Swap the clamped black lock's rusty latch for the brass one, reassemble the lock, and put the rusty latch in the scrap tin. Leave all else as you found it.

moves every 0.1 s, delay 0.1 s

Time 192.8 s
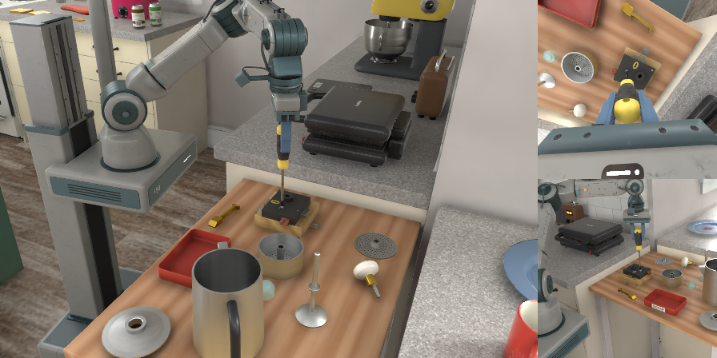C529 R513608483504600501485499599031e483555565

R500506500501441501500
R500506500500440501500
R500506500500440501500
R500506500501440501500e485485488
R500506500501440501500e487487488
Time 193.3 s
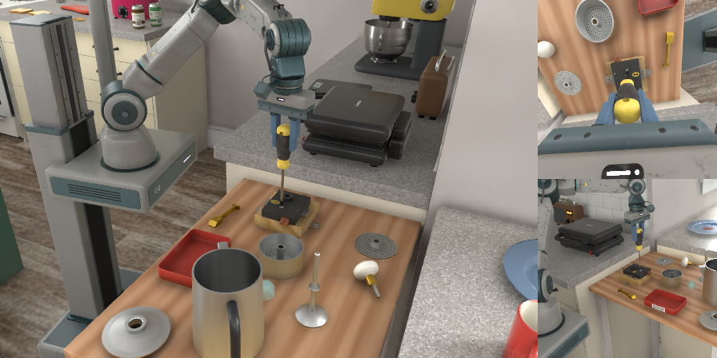C529 R513608483501600503405500531031e473543559

R500506500501439500500e486487489
R500506500501439500500
R500506500501440500500
R500506500501440500500
R500506500501440500500e487490490
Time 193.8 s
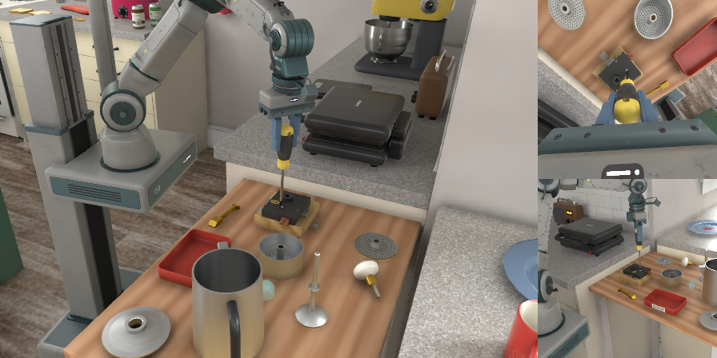C529 R513608483498600503419500442031e467538554

R500506500501440500500
R501506500500440501500
R501506501501440500500
R500506500501440500500e488493490
R501506500501440500500
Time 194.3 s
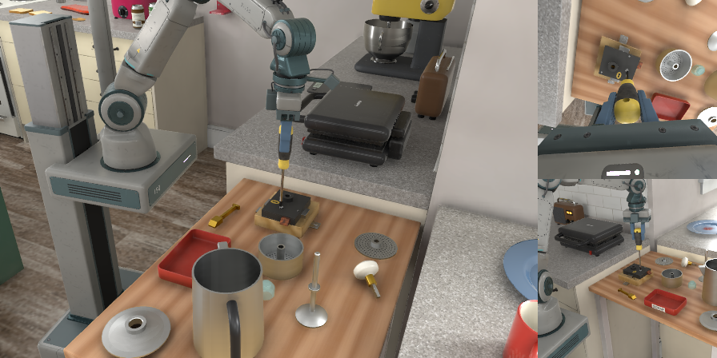C529 R513608483496600499509500400031e460532548

R501506500500440500500
R501506500501439500500
R501506500501439500500
R501506501501440500500e492496492
R501506501501440500500
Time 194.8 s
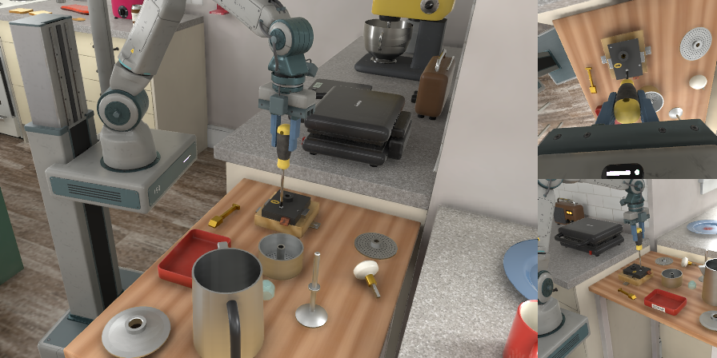C529 R513608482499600497591500458031e453529543

R501506501501444501500
R501506501501463501500
R501506501501484500500
hold
hold
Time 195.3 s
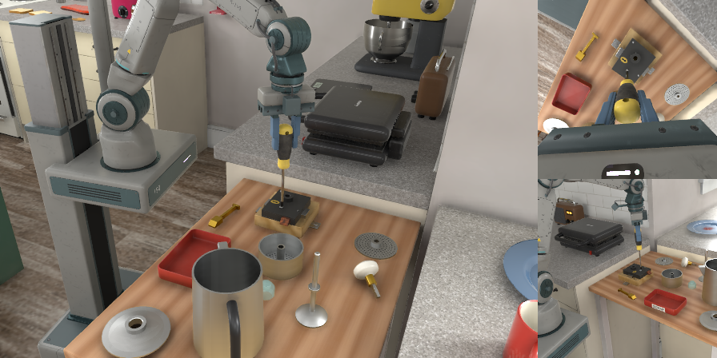C529 R513608482501600497596500529031e450527540

R501503501501504500500
R501500501501509500500
R501497501501508500500
R500494501
R500491500
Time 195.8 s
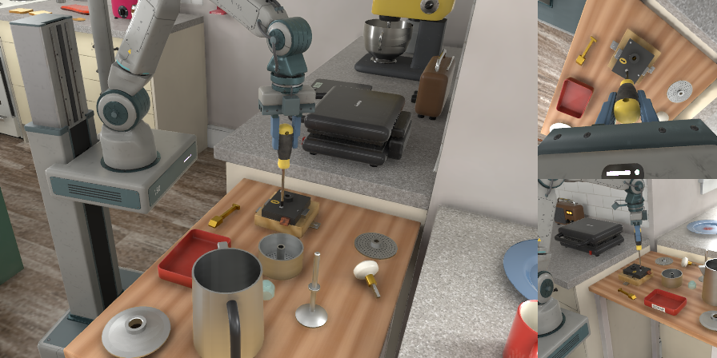C529 R513608483500600498598500520031e450528540

R500490500500500500500
R500488500500504500500
R500485500499511500500
R500485500499525500500
R500488500500538500500
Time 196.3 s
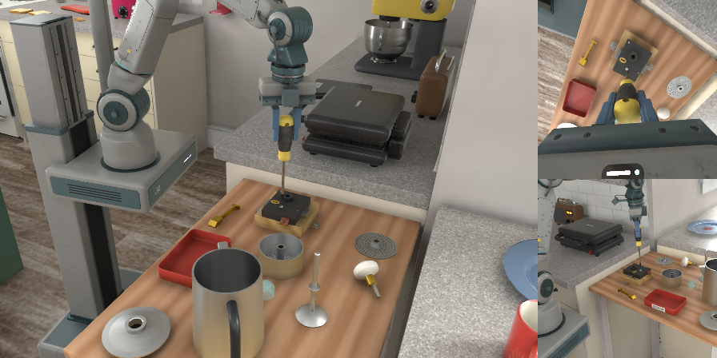C529 R513603483500600497599500513031e449527540

R500493500500548500500e509504508
R500496500500553500500
R500498501500556500500
R499499499500557500500
R499500500500557500500e513506508
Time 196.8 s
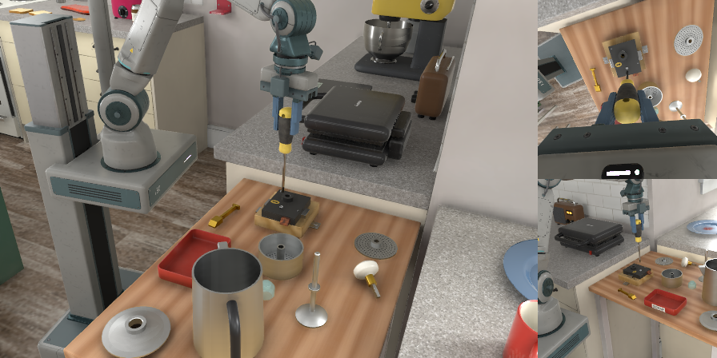C529 R513599483498600498569500427031e453529545

R500500500500556501500
R500500501500556501500
R499500500499556500500
R499500500499557500500e513507511
R500500501500557500500
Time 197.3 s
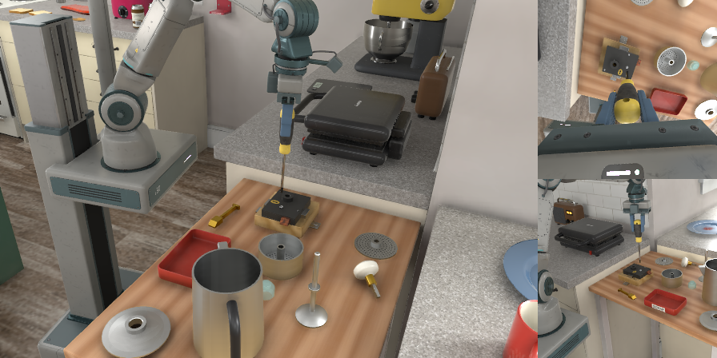C529 R513599483496600501476500403031e459532549

R501500500500557500500
R500500500500556500500e514510510
R500499500500556500500
R501500501500556500500
R500500499499557500500e515513512
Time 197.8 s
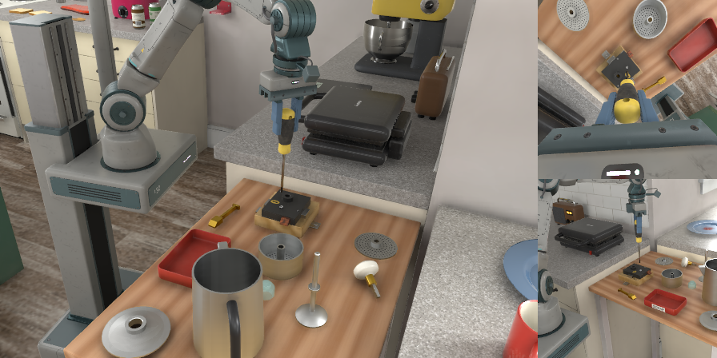C529 R513599483498600504408500460031e465536553

R499500500499557500500
R500500500499556500500
R500499500500556500500e518516511
R500500499500557500500
R501501500500557500500
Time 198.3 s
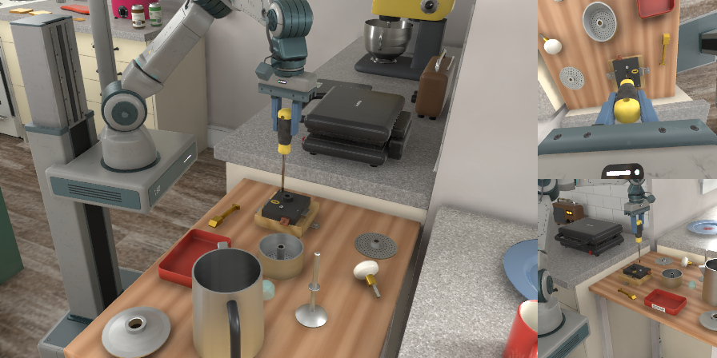C529 R513599483502600503424499565031e475545561

R500504499500556500500e518520509
R499506499500555500500e519523509
R500512499499548501500
R500514500499538501500
R499512500500523500500
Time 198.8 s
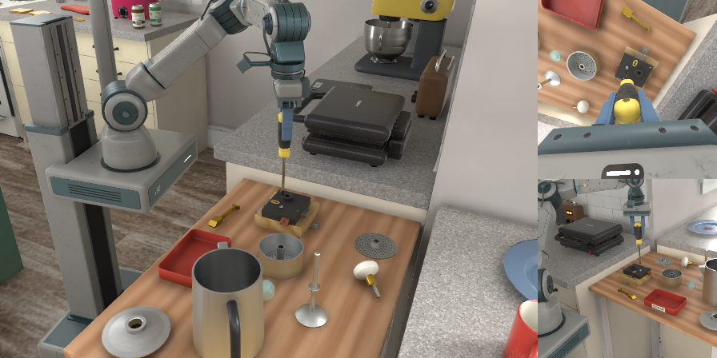C529 R514602483503600501500499600031e482554564

R499507499500511500500
R499503500
R500501500
hold
hold
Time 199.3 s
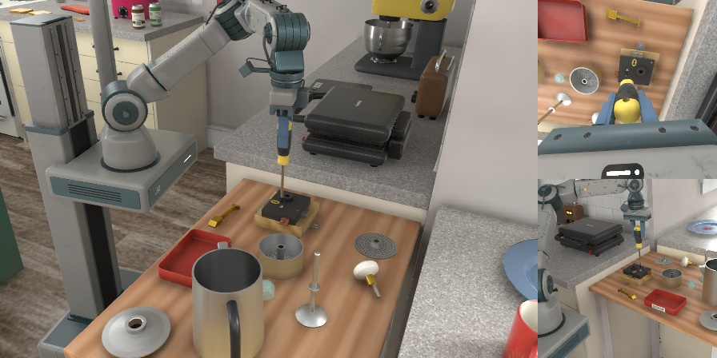C529 R514606483502600500522499598031e485557566

R500503500
R499507501500500499500
R500510501
R500509500500497500500
R500505500500481500500e498497498
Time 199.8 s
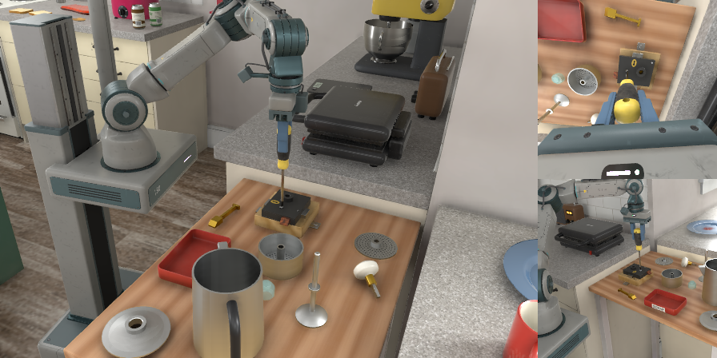C529 R513609483503600500521499598031e485558566

R500503500501463500500e492488495
R500503500501453500500
R500503501501451500500
R500503501501450500500e487484492
R500503501501450500500
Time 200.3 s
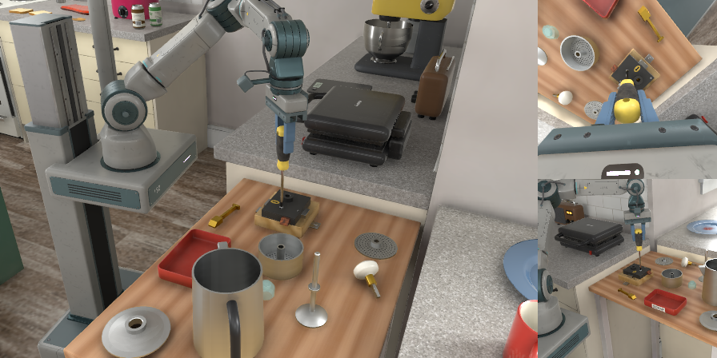C529 R513609483503600502455500589031e481551564

R500503501501450500500
R500503501502450500500
R500503501502450501500e488487488
R500503501502450501500
R500503501501450501500
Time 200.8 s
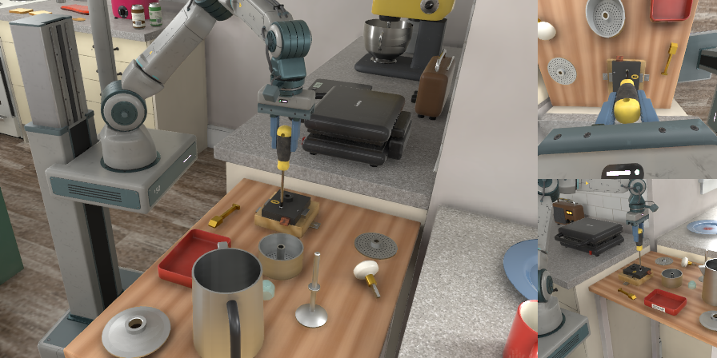C529 R513609483500600503403500522031e473543559

R499503501502454500500e489490490
R499503500502470500500
hold
R500503501501497501500
hold
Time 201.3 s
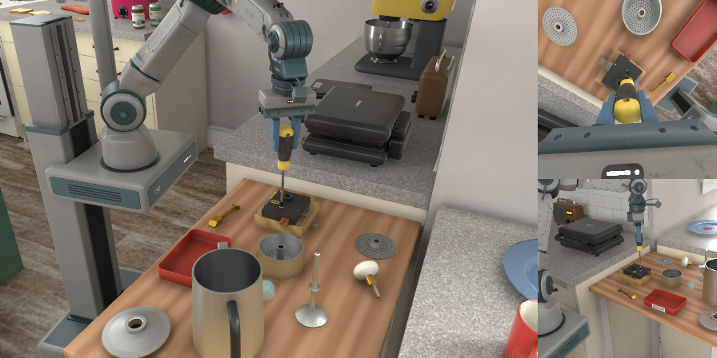C529 R513609483499600503405500470031e469539555

R500502501501501501500
R499498501501508501500
R499493501501518501500
R499493501501533500500
R500496500500546500500e513511509
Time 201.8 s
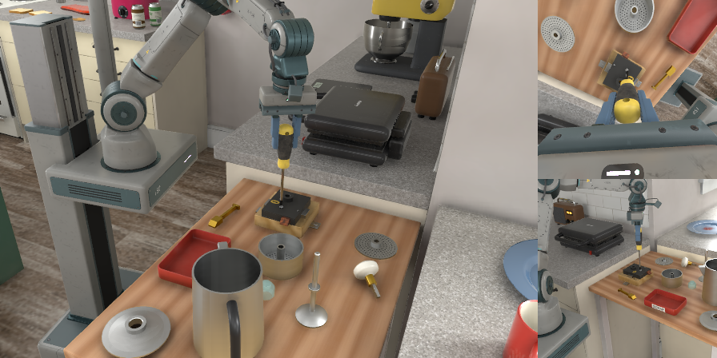C529 R513607483499600504400499495031e470540556

R501500500499553500500e516515512
R501500500499554500500
R500500500500554500500e515517511
R500500499500554500500
R500501499500554500500
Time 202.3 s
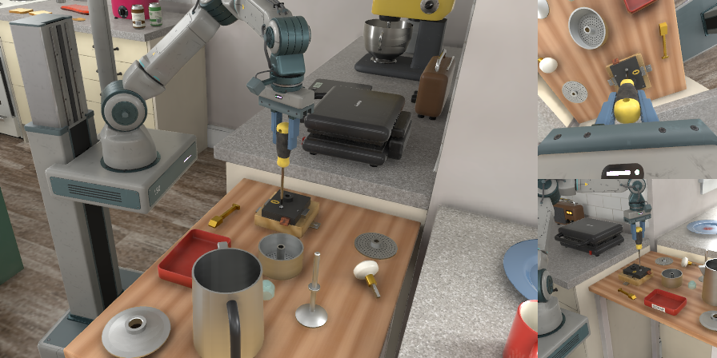C529 R514607483502600503438499579031e478549562

R499501499499552500500e516519509
R499504499499541500500
R501508500500524501500
R500506500500491500500
R500504501501460500500e490487495
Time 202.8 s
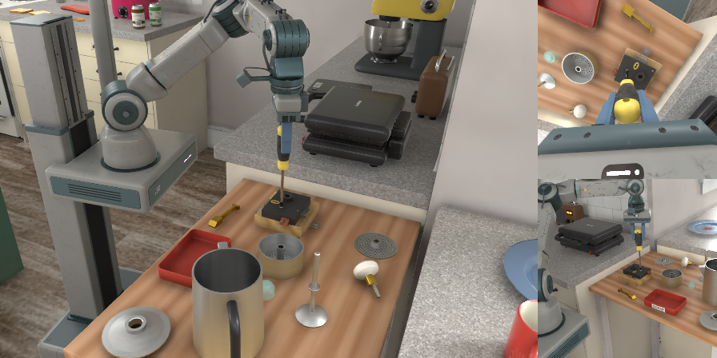C529 R514609483503600501485499599031e483554565

R500503501501444500500e485482492
R500503501501441500500
R500503501501440500500
R500503501501440500500e484482487
R500503501502440501500
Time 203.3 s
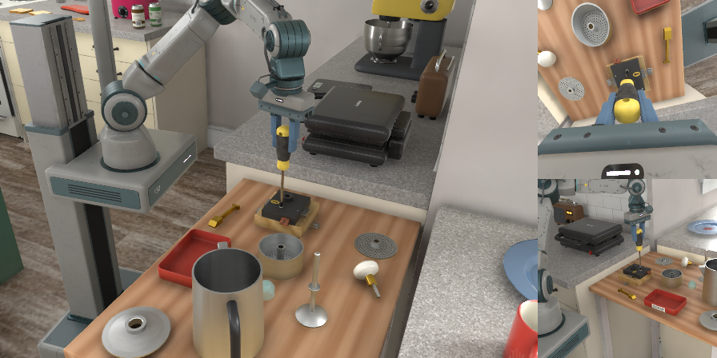C529 R513609483501600503409500540031e475545560

R500503501502440501500
R499503501502440501500e485486487
R499503500502440501500
R499503500501440501500
R499503500501440501500e486489488
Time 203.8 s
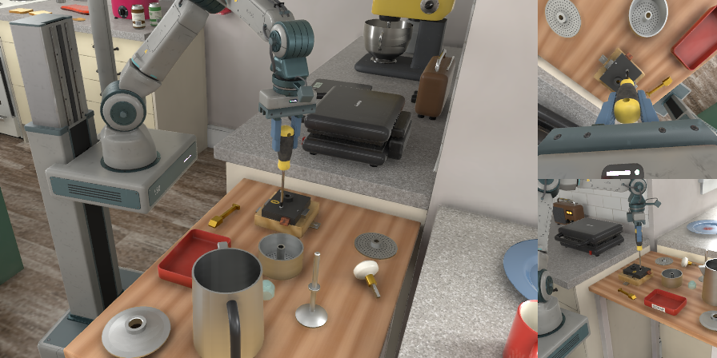C529 R513609483498600502413499450031e468539555

R499503500501440501500
R499503500501440501500
R499503500501440501500e487491489
R499503500501440501500
R500503500500440501500
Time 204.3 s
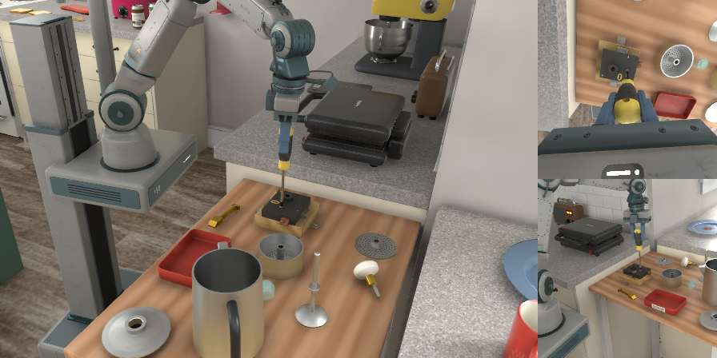C529 R513609483497600500499500400031e461533549

R500503500501440501500
R500503499501440501500e489495491
R500503499501440501500
R500503500500440500500
R500503500500440500500
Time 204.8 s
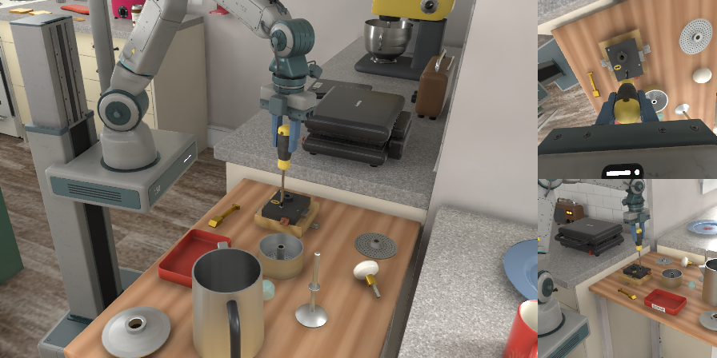C529 R513609483498600497591500458031e453529542

R500503500500440500500e492497493
R501503500500444500500
R501503500500463500500
R501503500500484500500
hold
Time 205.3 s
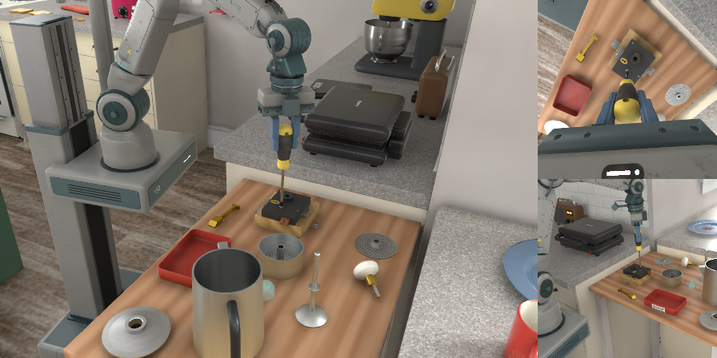C529 R513609482501600497596500528031e450528540

hold
R500497500500507500500
R500493500500517500500
R500492500500533500500
R500496500500546500500
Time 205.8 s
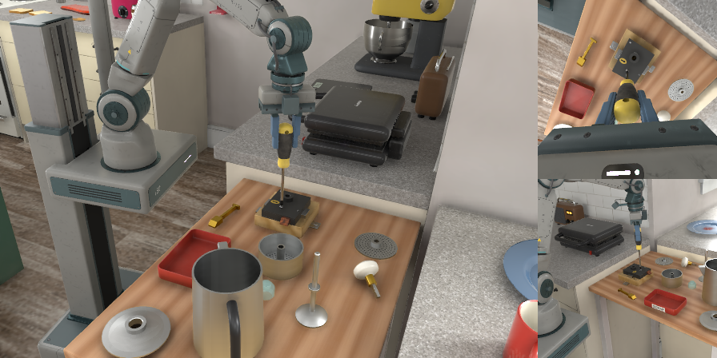C529 R513607483500600497600501505031e450528541

R500499500500553500500
R500500500499554500500e511504510
R499499500499555500500
R500500500499555500500
R500500500500555500500
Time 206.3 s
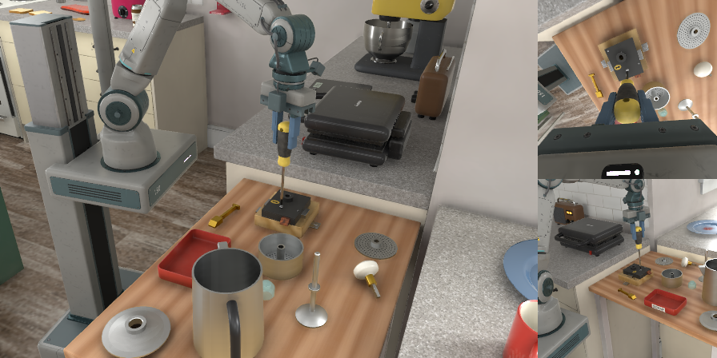C529 R513607483497600498568500427031e454529544

R499500500500554500500e513507509
R500499501500554500500
R500500501500555500500
R499500500500555500500e514508510
R499500499500555500500
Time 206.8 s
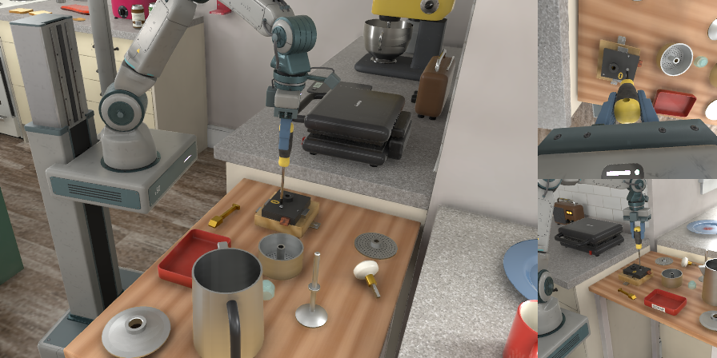C529 R513607483497600502468500405031e461533549

R501499501500554500500
R500499500499554500500
R500500500500555501500e515512512
R500500500500555500500
R501500500500555500500
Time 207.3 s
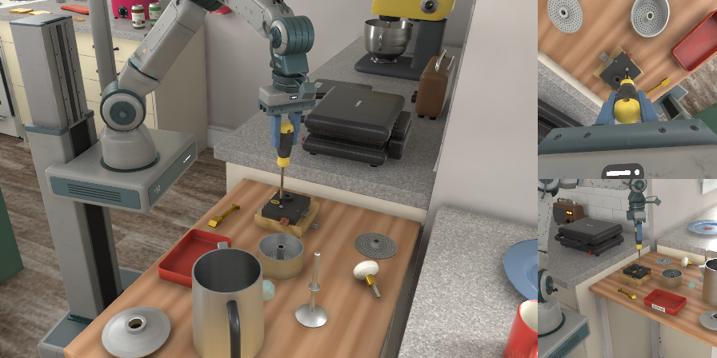C529 R513607483498600504407500464031e467537554

R500500500499555500500e515514512
R500500500500555500500
R501500500500554500500e517517512
R499500499500554500500
R499500499499555501500
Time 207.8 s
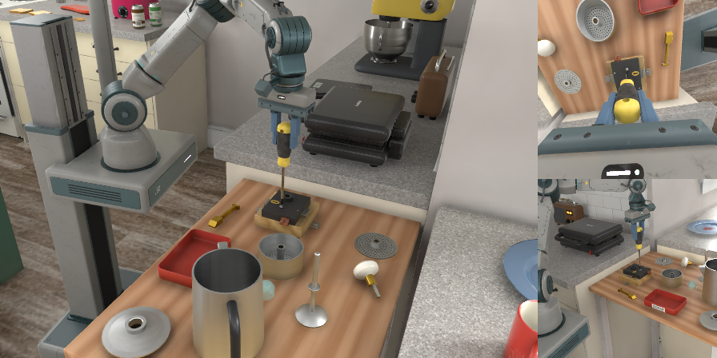C529 R513607483502600504418499557031e474544560

R500500500500555501500e516519510
R500501500500552500500
R500505499499541500500
R500508500499524500500
R500506500500491500500e500500500
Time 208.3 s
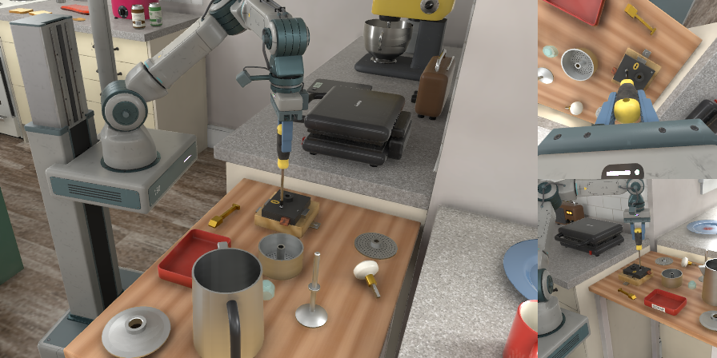C529 R514609483503600501491499600031e483554565

R500503501501460500500e491488494
R500503500501444500500
R500503501501441500500
R500503501501440500500e484482488
R500503501501440501500
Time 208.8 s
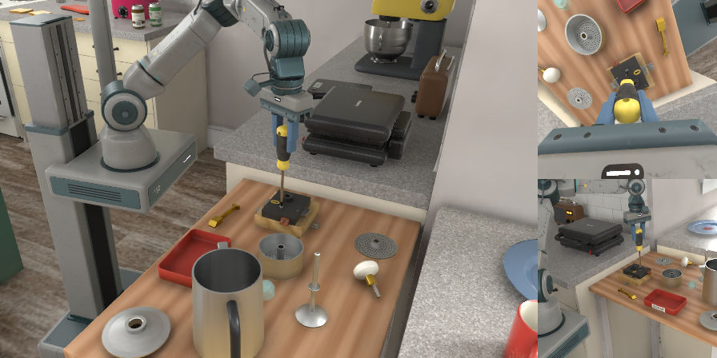C529 R513609483502600502419500558031e476546561

R500503501502440501500
R499503500502440501500e484484486
R499503500502440500500
R499503501501440501500
R499503501501440501500e486489488
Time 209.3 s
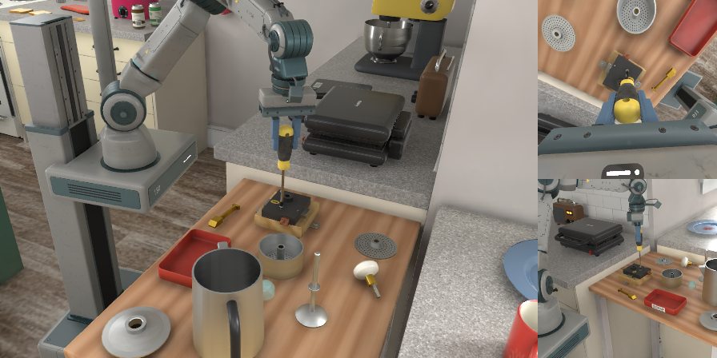C529 R513609483499600502409500460031e467538554

R499503500501440501500
R499503500501440501500
R499503500501440501500e488491488
R499503500501440501500
R500503500501440501500
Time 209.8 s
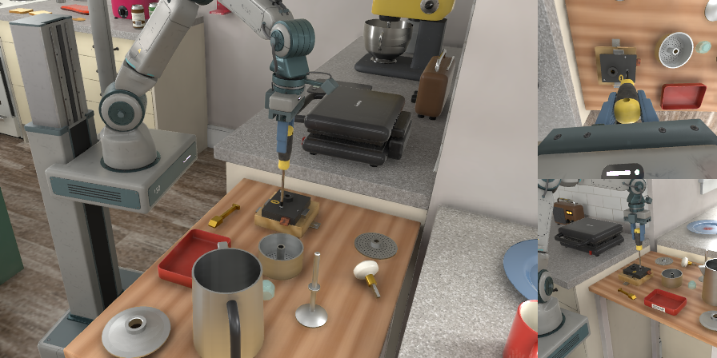C529 R513609483497600500489500401031e460533549

R500503500501440501500
R500503499501440501500e490495491
R500503500500440501500
R500503500500440501500
R500503500500440500500
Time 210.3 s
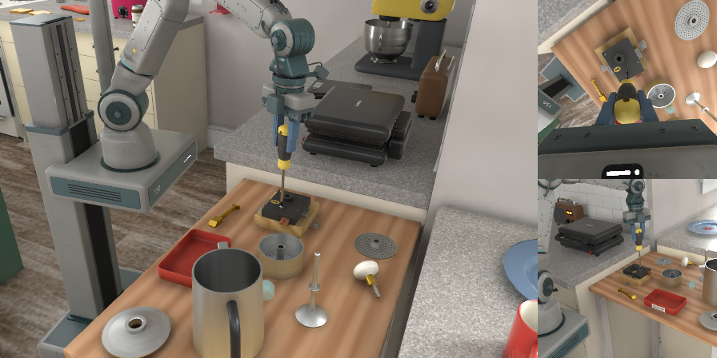C529 R513609483498600497580500440031e454529543

R500503499501440500500
R501503499500440500500e492497493
R501503500500443500500
R501503500500463500500
R501503500500484500500
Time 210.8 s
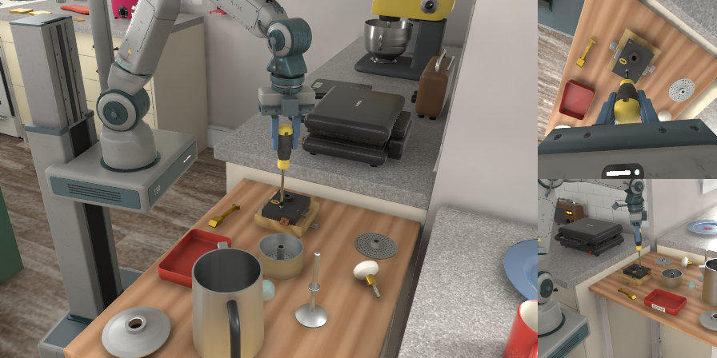C529 R513609482500600497596500527031e450527539

hold
hold
R500497500500507500500
R500493500500518500500
R500492500500533500500
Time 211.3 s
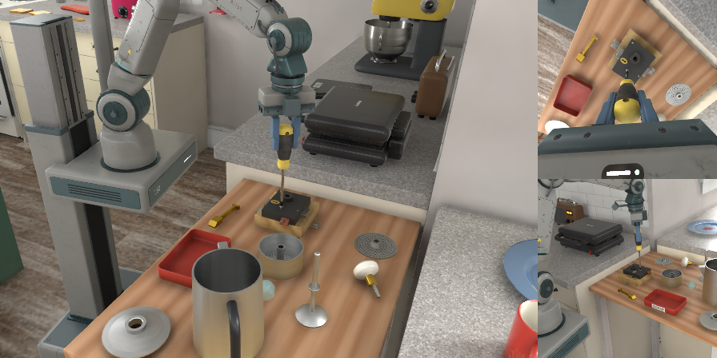C529 R513608482500600497597501523031e450528540

R500496500499546500500
R500499500499553500500
R500499500499554500500e511504510
R499499500500555500500
R500500501500555500500
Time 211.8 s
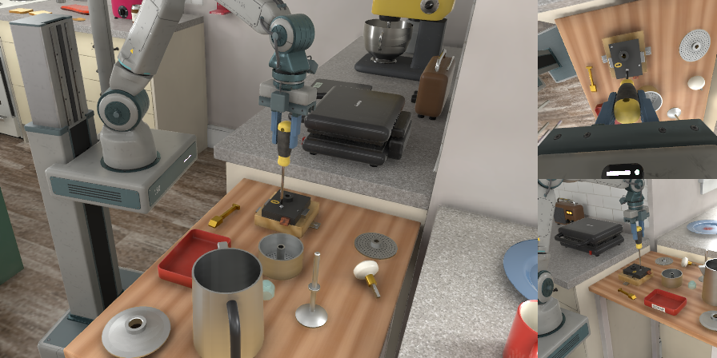C529 R513607483497600498575501434031e454529544

R499500500500555500500
R499500500500554500500e512507510
R500500500499554500500
R501500501499555500500
R500499500500555500500
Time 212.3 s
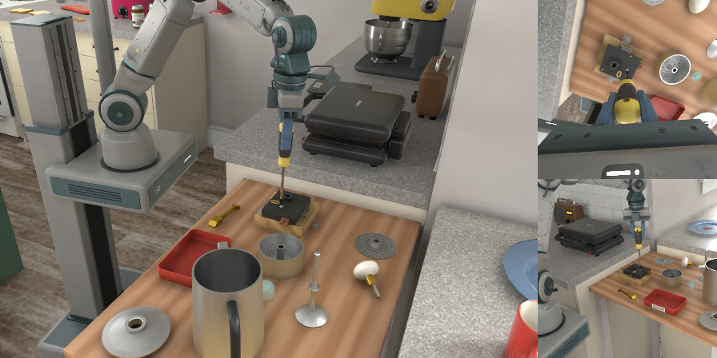C529 R513607483496600500498500400031e459532547

R499500500500555500500e514509510
R500500500500555500500
R500500501499554500500
R500499500500554500500e514510511
R500500500500555500500
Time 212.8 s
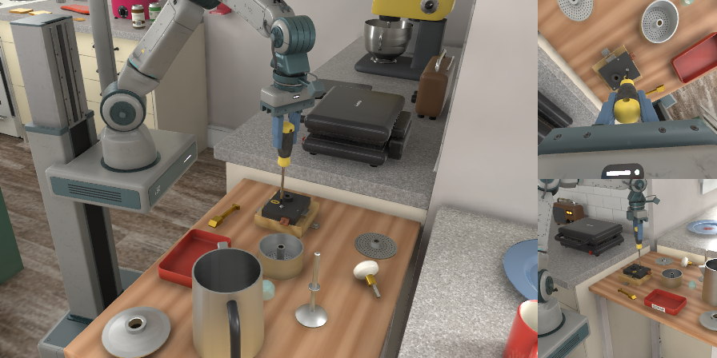C529 R513607483498600503416500446031e465536552

R501500500500555500500
R500500500499555500500e515514512
R499500500500555500500
R501500500500554500500
R500500499500554500500e516516511
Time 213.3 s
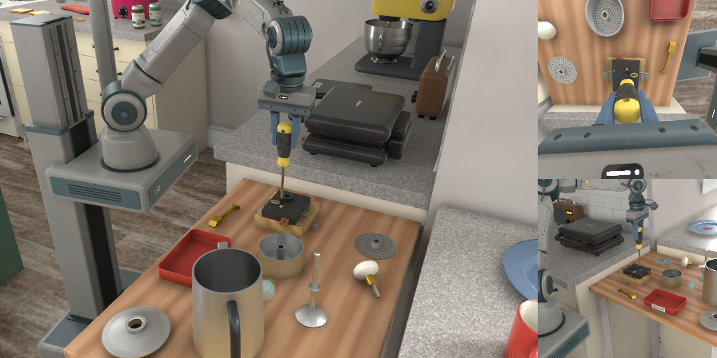C529 R513607483501600504409499540031e472542559

R499500499499555500500
R500500500499555501500
R500501500500552500500e516520509
R500505499500541500500
R500508500500524500500
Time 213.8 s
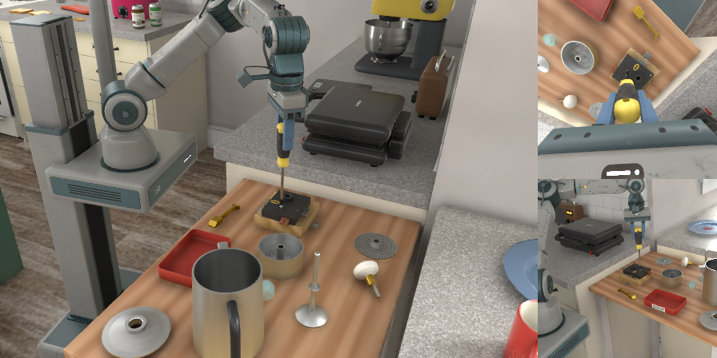C529 R513607483503600502479499598031e481551564

R500506500500491500500
R500504501501461500500
R500503501501445500500e486482491
R500503501501441500500
R500503501501441500500
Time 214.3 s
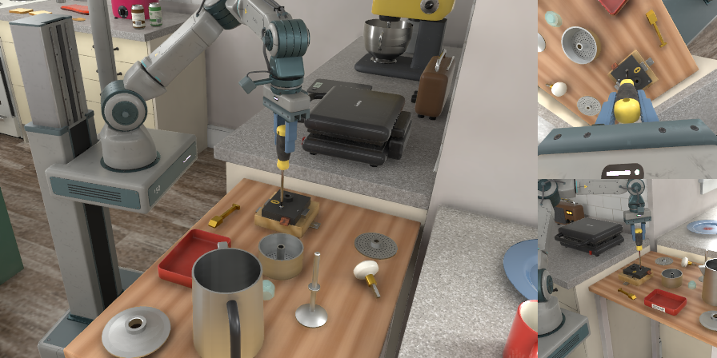C529 R513609483502600502433500574031e477548562

R500503501501441500500
R499503500502441501500e485485486
R500503501502440501500
R499503501501440501500
R499503501501440501500e486488487
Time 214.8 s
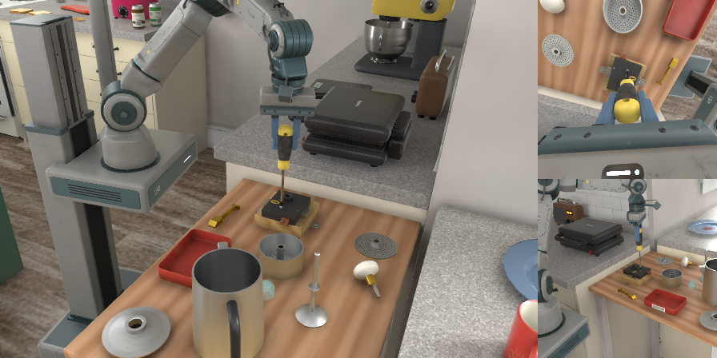C529 R513609483499600503400499491031e471541557

R499503500502441501500
R499503500502441501500
R499503500501441501500e487490488
R499503500501444501500
R500503500501463501500
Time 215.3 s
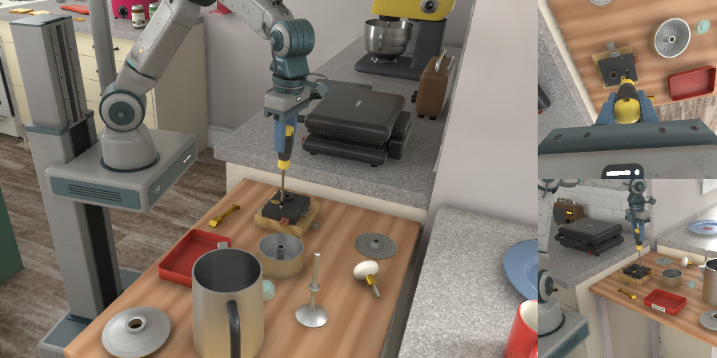C529 R513609483497600501464500407031e462534550

hold
hold
hold
R499500501500504501507
R499497501500509501500
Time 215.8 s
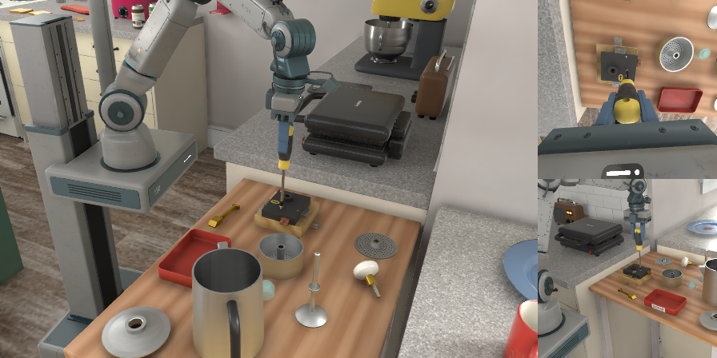C529 R513609483497600501476500403031e461533549

R499494501500508501500
R499492500
R500491499
R501490500
R503485504501502501500
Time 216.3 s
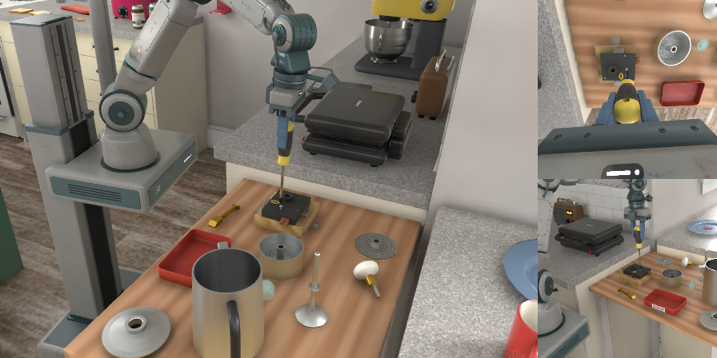C529 R513606483496600501467500406032e461533549

R506483508502504504500e508506502
R515487518504508508500e521514503
R525494529506511512500
R531500537507513514500
R532504539507513513500
